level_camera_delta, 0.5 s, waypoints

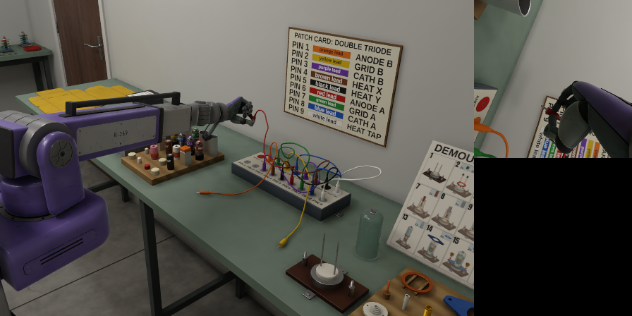R 71 527 1408, 94 35 2, 4 -16 99, 0, tips 18 37 104, 19 58 104, 7 33 70, -8 29 64, -17 31 57. Base. Camera 708, 0 43 90, 100 -1 0

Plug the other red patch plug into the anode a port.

R531568497481506479500t501505497i501495497m500500500r500500499l501500501
